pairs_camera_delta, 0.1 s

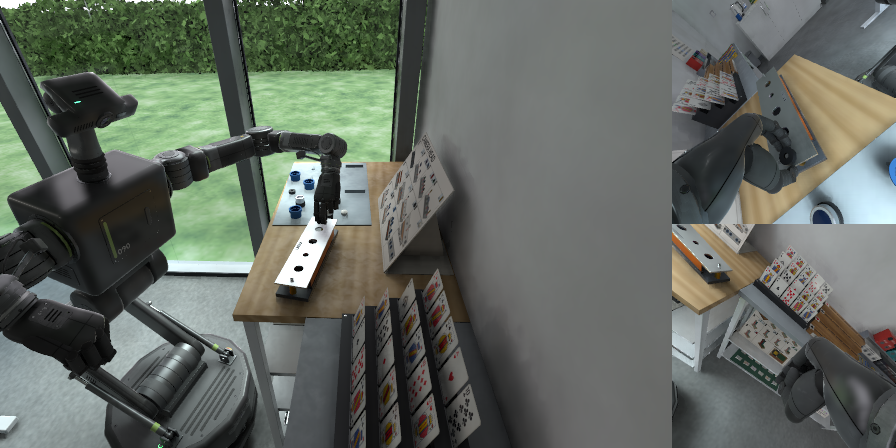R -387 222 567, 2 83 55, 100 -2 -1, 0, tips 21 44 80, 17 48 125, 6 43 74, -10 40 66, -22 39 59. L -39 -24 1102, 3 83 56, 20 -55 81, 31, tips 16 -24 124, 24 -70 125, 6 -69 125, -10 -43 57, -22 -41 51. Base. Camera 654, -3 -83 -55

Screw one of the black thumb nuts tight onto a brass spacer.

R: position x=+0 y=+0 z=+0 thumb thumb_x=+0 thumb_y=+0 thumb_z=+0 index index_x=+0 index_y=+0 index_z=+0 middle middle_x=+0 middle_y=+0 middle_z=+0 ring ring_x=+0 ring_y=+0 ring_z=+0 little little_x=+0 little_y=+0 little_z=+0 | L: position x=-1 y=+0 z=-1 rotation rx=-1.2 ry=-22.8 rz=-15.0 grip=+3 thumb thumb_x=-1 thumb_y=+2 thumb_z=+0 index index_x=+0 index_y=+0 index_z=+0 middle middle_x=+1 middle_y=-1 middle_z=+0 ring ring_x=+0 ring_y=+3 ring_z=+4 little little_x=+1 little_y=+1 little_z=+5 | base forward=+0 left=+0 turn_left=+0.0
